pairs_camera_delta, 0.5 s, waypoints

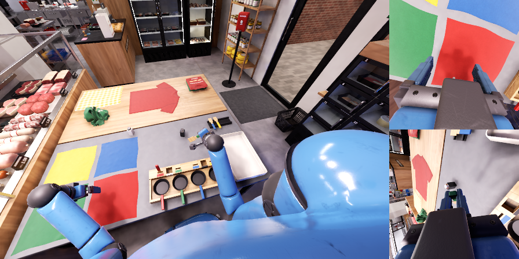R 44 31 766, -18 -12 98, 57 80 20, 15. L -536 323 645, -10 43 90, 93 -28 24, 94. Base. Camera 820, 0 -64 -77

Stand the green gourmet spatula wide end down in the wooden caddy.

R: position x=-79 y=+64 z=-44 rotation rx=+7.4 ry=+4.4 rz=-33.9 grip=-15 | L: position x=+0 y=+0 z=+0 | base forward=+0 left=+0 turn_left=+0.0
